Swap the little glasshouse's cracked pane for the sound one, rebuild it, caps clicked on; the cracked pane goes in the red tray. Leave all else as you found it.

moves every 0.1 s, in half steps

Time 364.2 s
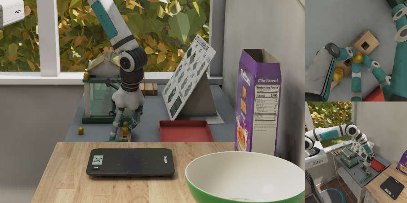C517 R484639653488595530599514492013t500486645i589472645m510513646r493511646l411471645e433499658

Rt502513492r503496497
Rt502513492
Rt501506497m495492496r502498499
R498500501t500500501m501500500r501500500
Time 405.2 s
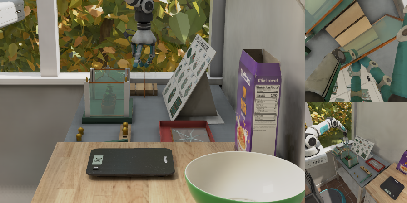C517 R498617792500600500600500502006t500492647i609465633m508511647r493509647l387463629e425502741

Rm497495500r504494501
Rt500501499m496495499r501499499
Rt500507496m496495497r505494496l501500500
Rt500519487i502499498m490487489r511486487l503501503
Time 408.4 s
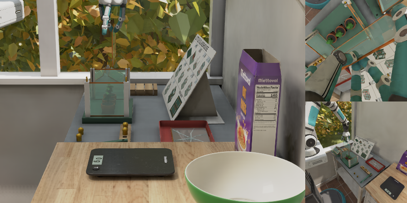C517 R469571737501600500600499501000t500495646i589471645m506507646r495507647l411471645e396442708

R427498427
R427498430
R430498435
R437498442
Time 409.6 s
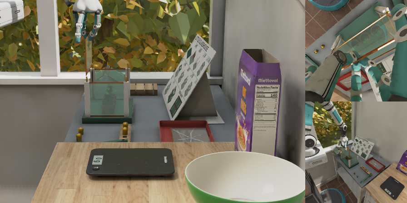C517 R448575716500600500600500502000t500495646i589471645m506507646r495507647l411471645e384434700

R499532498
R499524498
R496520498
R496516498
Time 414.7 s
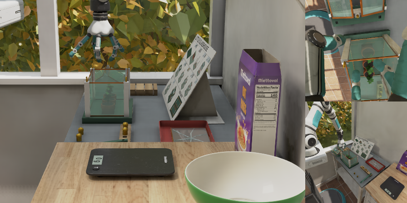C517 R456602754500600499547499412070t500457647i613464629m525535646r475534647l387464629e407455724

R505518532502534499500
R504522530500536500500
R502526527501536502500
R503530524502536499500
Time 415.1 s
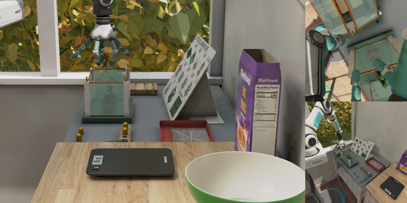C517 R457607761499600499521500402070t500457647i613464629m525535646r475534647l387464629e410460729

R504532521502534499500
R501538513502524499500
R499540505502512499500
R498526501
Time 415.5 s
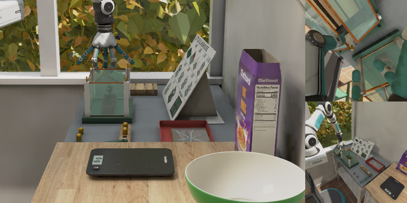C517 R458616765500600500502500400070t500457647i613464629m525535646r475534647l387464629e413467733

R497506499
hold
hold
R497516499500502500500
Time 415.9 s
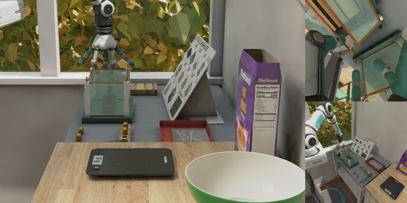C517 R458617765500600500502500400070t500457647i613464629m525535646r475534647l387464629e414468734

R498534501
R498540501
R496540498
R498540497
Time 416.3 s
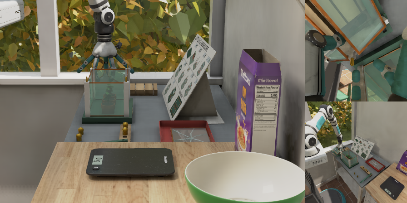C517 R458625765499600500501500400070t500457647i613464629m525535646r475534647l387464629e417474736

R499540498
R496538498
R496534498
R498532497
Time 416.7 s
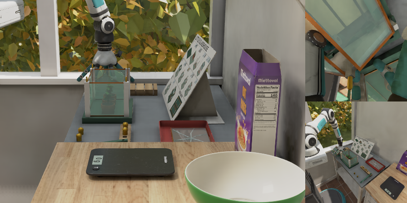C517 R458634765499600500501500400070t500457647i613464629m525535646r475534647l387464629e420481738

R499528498
R497518499
hold
hold
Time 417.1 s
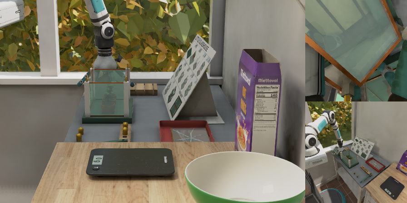C517 R458639765500600500501500400070t500457647i613464629m525535646r475534647l387464629e421485739

hold
Rt500504500m498497500r502497500
Rt500505500m497496500r503496500
Rt500505500r503496500
Rt500505500m497496500r503496500
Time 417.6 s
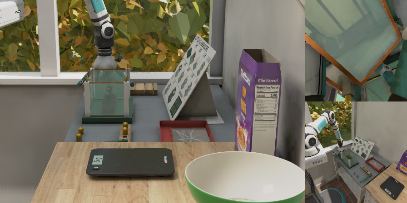C517 R458639765500600500501500400062t500461647i613464629m523532646r477531647l387464629e421485739

Rt500505500m497496500r503496500
Rt500505500r503496500
Rt500500499m497496500r500499500
R498498497t500506498m498496499r503495498
Rt500519492i498501502m492488494r509486493l504501504
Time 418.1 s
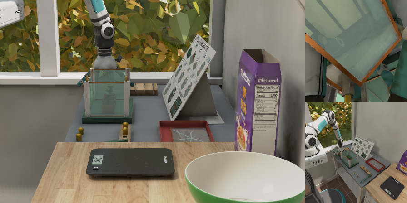C517 R458639765500600500501500400056t500463647i613464629m520529647r479529647l387464629e421485739

Rt500530485i495502505m486480489r515479488l506502505
Rt500533482i494502505m485478487r516477487
R499494498502500499500i494502505r513477488l506502505
R499494498503500498500i494502505m490477489r510476489l506502505
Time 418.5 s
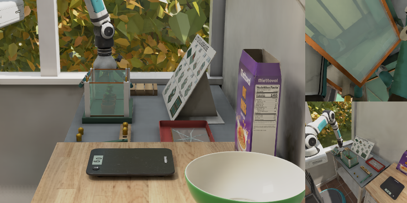C517 R458639765500600501501501400049t500466646i606466635m516528645r485528645l394466635e421485739

R499494498504500500500i494502505m492477489r508476489l506502505
R496492498i494502505r507476489l506502504
R497488499504500500500m493477489l506502504
R497482499
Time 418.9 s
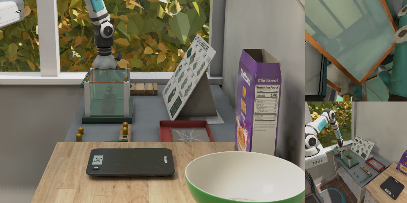C517 R457638765500600503501503400048t500466646i602467639m516527645r485527645l401468640e421484738

R499472498i498500501m494476489r506475489l505501503
R499454498
R498434497
R499416498i497501502m495476489r505475489l503501502
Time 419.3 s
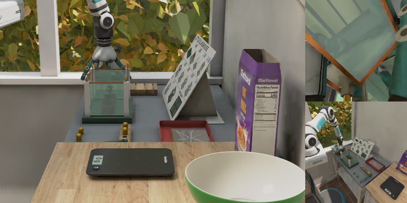C517 R458627765500600503501503400048t500466646i600467640m516527645r485527645l404468642e418476736

R497400499i496502502r504475489
R500392496m496476490
R499394487503498501500
R501412464i495502503m497476490r503474490l501501500
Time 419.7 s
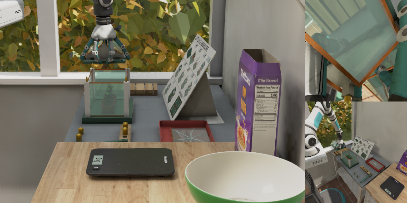C517 R458607764500600503502503400049t500466646i596469641m516527645r484527645l405469643e409460729

R507440435i494502503r502474490
R509468410
R510486398m498475490l503502502
R510496393i495502502m499475490r502474489l504502502
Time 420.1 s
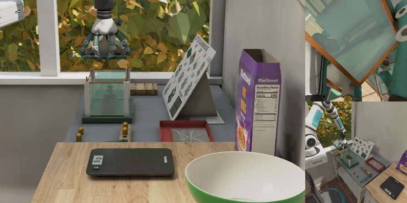C517 R460599743500600504502504400049t500465646i593469643m516527645r484527645l406469643e407452718

R509498392
R509496392r501474489
R509496392m500475490r500474490l503502502
R509498392
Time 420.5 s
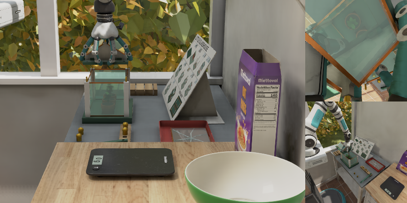C517 R462599722500600504502504400049t500465646i593469643m516527645r484527645l408469644e409450706

R510496393
R508496394m501475491r499474490
R509496399
R507502419
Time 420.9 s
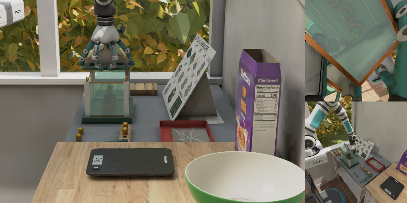C517 R465599696500600504502504400049t500465646i593469643m517527645r483527645l408469644e411450694

R504514449i496502502m502475491r498474490l502501501
R501516474
hold
R499498498m503475491r497474491l503502501
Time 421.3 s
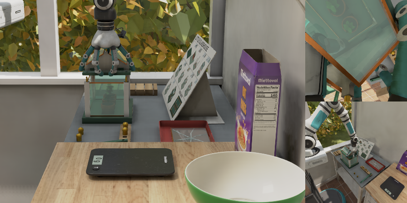C517 R466602691500600503502503400049t500465646i593469643m517527645r483526645l408469644e413452690

hold
hold
Rm504475491r496474490
hold
R497504499t500533482m505474491r495473491
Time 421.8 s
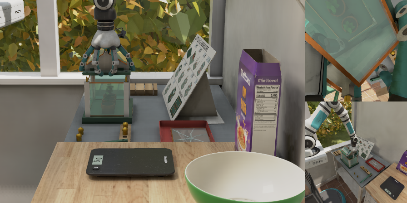C517 R466602691500600503502503400049t500465646i593469643m517526645r483526645l409469644e413452690

R497510499501500502500
R497512499
R497510499m506474491r495473490
R497504499
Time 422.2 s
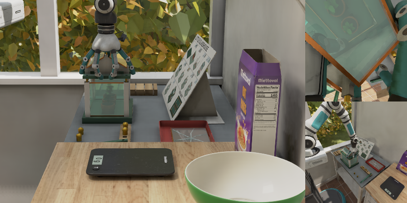C517 R466605692499600503502503400049t500465646i593469643m517526645r483526645l409469644e415454690

R496500498
Rt500533481m507474491r494473490
hold
R499498498
R499504498m507474491r493474490
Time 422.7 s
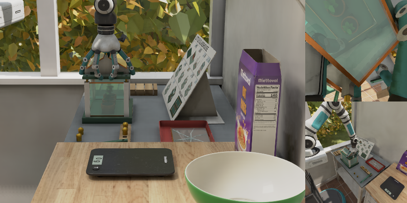C517 R466606692499600503502503400049t500465646i593469643m518526645r482526645l409469644e416454690

R497512499
R497510499500502500500
R499502498497502499500
R499496498497500499500
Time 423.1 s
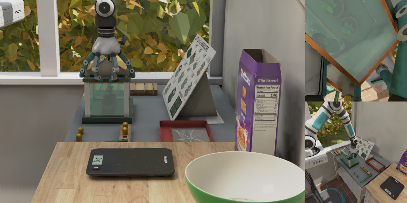C517 R466608692499600501501501400050t500465646i593469643m519526645r482526645l409469644e417456691

R497498499
R497498499500500500500
hold
hold
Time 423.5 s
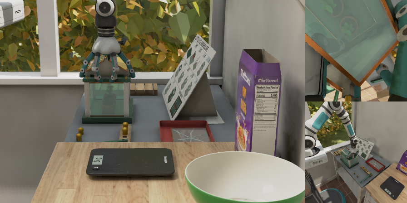C517 R466608692499600501502501400050t500465646i593469643m519526645r481526645l409469644e417456691

R498500497497500499500t500526487i498501502m502481493r498480493l502501501
R498502497t500509497i499500501m500494499r500494499l501500500
Rt500499500i499500500m501500500r499500500l501500500
Ri500500499m501500500r499500500l500500501
